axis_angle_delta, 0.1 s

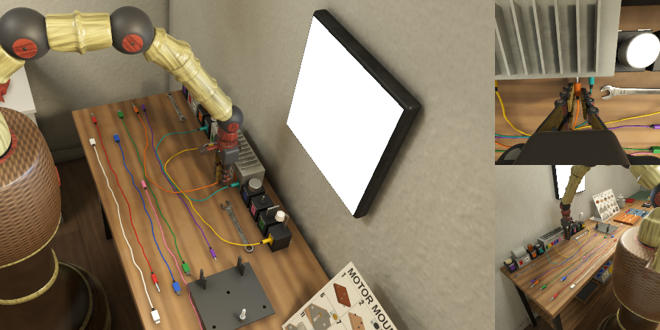R 707 -113 52, 0 0 -100, 2 -100 0, 12. Base. Camera 199 -1050 1290, 37 57 -73, 90 -42 12

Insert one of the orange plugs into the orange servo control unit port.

position: 0.3 0.0 0.0; gripper: 0.0
base: 0.0 0.0 0.0
